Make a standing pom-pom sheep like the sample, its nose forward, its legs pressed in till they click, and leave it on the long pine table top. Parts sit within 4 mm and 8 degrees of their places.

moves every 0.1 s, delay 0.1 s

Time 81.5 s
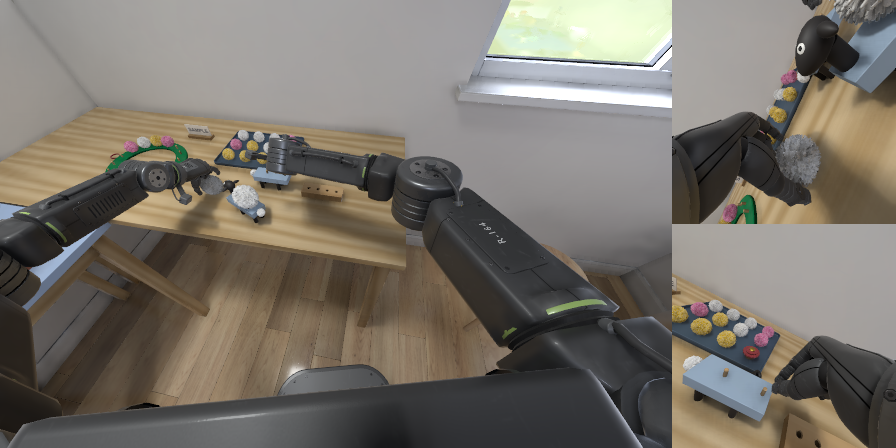C552 R465608381475593528524478595000t512534605i514544606m506537562r492534556l482533550e536564308 L402619377484592536450524417048t513502605i512419605m505463562r492466556l482467550e387565271

Rt501505498i501495498m500500497r500500498
Rt501504499i500499500m500500498
Rt500507498i500496498
R501498499m500500499r500500499l500500499
R503492500500500501500t500501499i500500499m499500500
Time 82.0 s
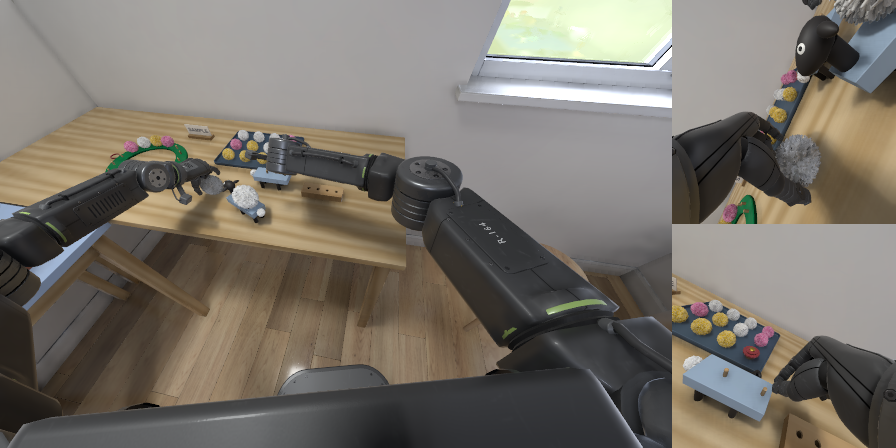C552 R465608381475593528524478595000t512535605i514543605m506537560r492534554l482533548e536564308 L402619377484592536450524417048t513502605i512419605m505463562r492466556l482467550e387565271

R506485502499499502500t501489500i499511501m500500502r500500501l500500501
R514483508496497506500t501481500i499519501m500500503
R524485514492495511500t500482500i499518500r500500502
R535488522489493517500l500500501
R543491528486491521500l500500501
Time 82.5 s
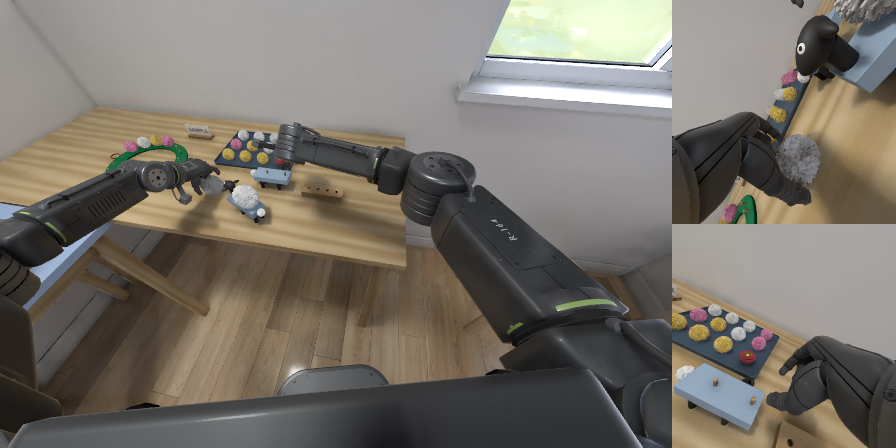C552 R469603384468592523522484596019t512517605i513561606m505537562r492534555l482533549e541562309 L402619377485592536450524417048t513502605i512419605m505463562r492466556l482467550e387565271

R546492530486490523500
R546492530487491522500
R540492526489492520500
R533494521491494517500
R523496514494495512500
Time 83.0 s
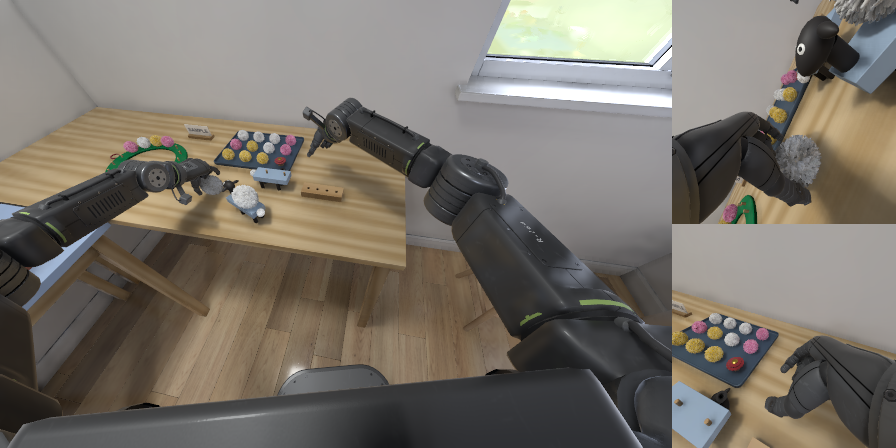C552 R484600394442581501512507599023t512515604i513564605m505537562r492534555l482533550e552564309 L402619377484592536450524417048t513502605i512419605m505463562r492466556l482467550e387565271

R516497509496497508500
R510498504498498505500
hold
hold
R502500499500500500500
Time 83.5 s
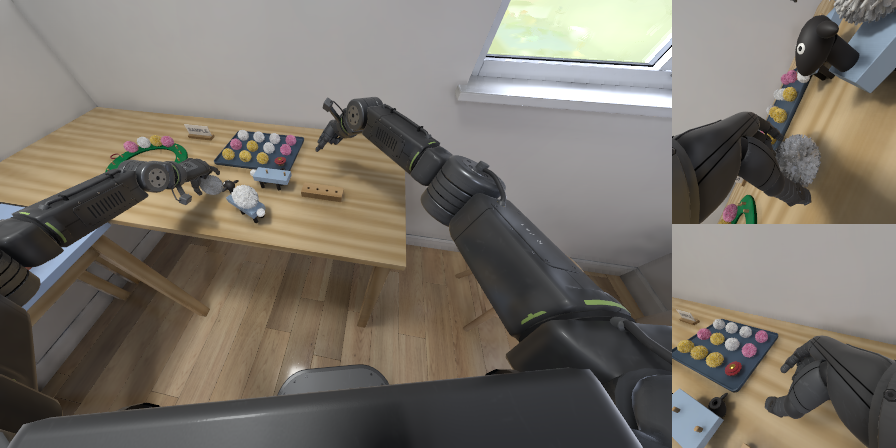C552 R489599398434575495507513599023t512515604i513564605m505537562r492534555l482533550e552565309 L402619377484592536450524417048t513502605i512419605m505463562r492466556l482467550e387565271

hold
hold
hold
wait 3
R501498497
hold
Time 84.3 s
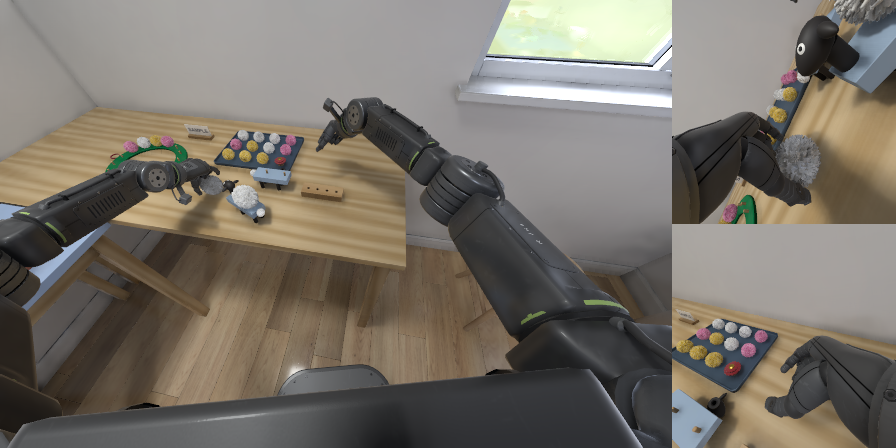C552 R489599398434575495507513599023t512515604i513564605m505537562r492534555l482533550e551565309 L402619377484592536450524417048t513502605i512419605m505463562r492466556l482467550e387565271

hold
R502499497
hold
hold
hold
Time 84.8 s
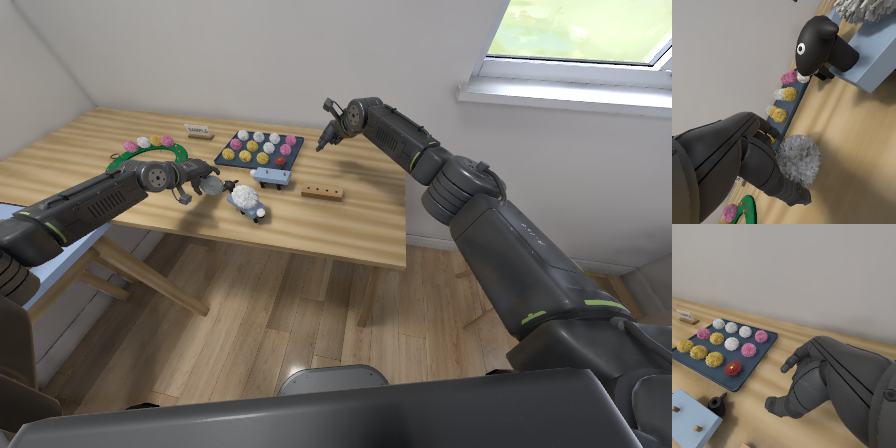C552 R489599397434575495507513599023t512515604i513564605m505537562r492534555l482533550e552565309 L402619377484592536450524417048t513502605i512419605m505463562r492466556l482467550e387565271

L502500499
L502501499t500498500i500502500
Lt500496500i500504500
Li500504500
Lt500496500i500504500
Lt500497500i500504500
Lt500497500i500504500
Lt500497500i500504500
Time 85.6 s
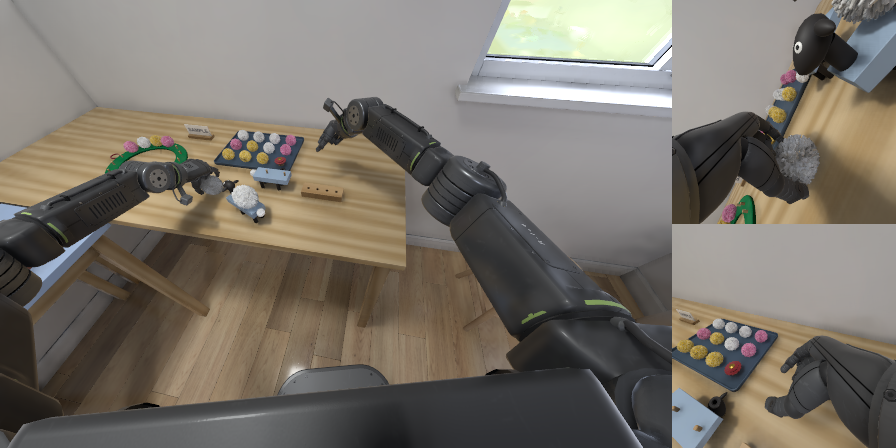C552 R489599397434575495507513599023t512515604i513564605m505537562r492534555l482533550e552565309 L402620377484592536450524417039t513497605i512426605m505463562r492466556l482467550e387566271

Lt500497500i500504500
Lt500497500i500505500
Lt500497500i501500500
Lt500498500i500503500
Lt501494500i501508500m500500498r500500498l500500499
Lt501489500i501513499m500500497l501500498
Lr500500497
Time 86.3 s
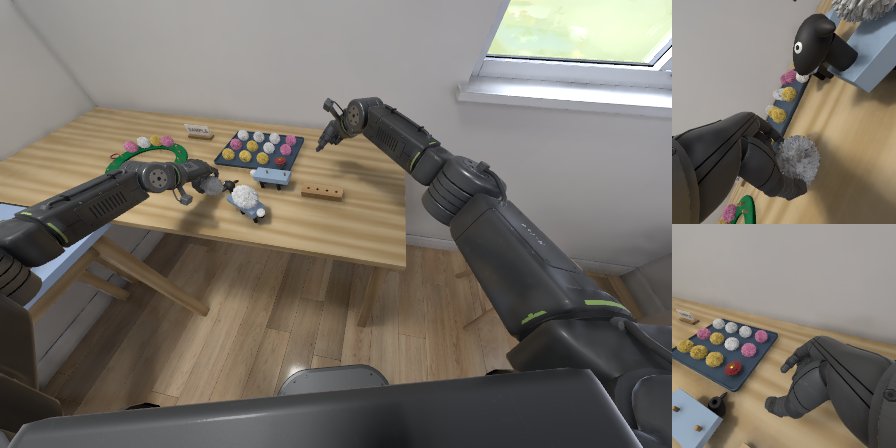C552 R489599397434575495507513599023t512515604i513564605m505537562r492534555l482533550e552565309 L402620377484592536450524417034t513493605i512430605m505463562r492466555l482467550e387566271

Rt501503500i500497500 L502498499t501487499i501512499m500500497l501500498
R501499496502497500500t501504500 L502492499r500500498l500500498
R500498493505494500500t501509499i501493499m500500498r500500499l500500499 L501483499t500487499i501512499m500500497r500500498l500500498
R500497488509489499500t500501500i500499500m499500500r500500501l501500500 L499472497r500500498l500500498
R500497485512485499500m500500501r500500501e519507499 L497463495
